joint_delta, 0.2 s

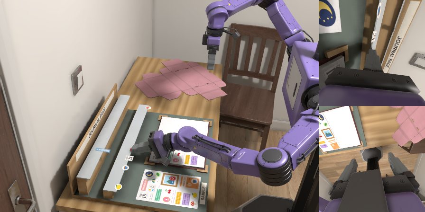R joints 143 24 58 95 106 100 -156, 458 -80 285, 0 0 -100, 0 -100 0, 94. L joints 66 56 95 94 -7 44 161, 704 290 67, 93 0 -37, 37 -1 93, 0. Torso joints 725. Base. Camera 455 1256 919, 14 -82 -55, -98 -18 2

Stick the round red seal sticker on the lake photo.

L508502498506515504489500 B500500500
